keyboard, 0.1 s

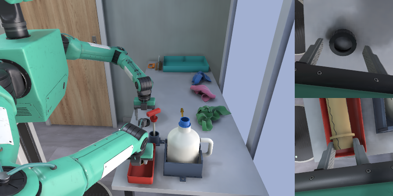R -48 587 578, 4 90 44, 100 0 -9, 36. L -33 645 953, -1 100 -1, 100 1 -8, 80. Base. Camera 685, -1 48 88, 100 3 0

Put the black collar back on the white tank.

R> x12 L> a1 f8
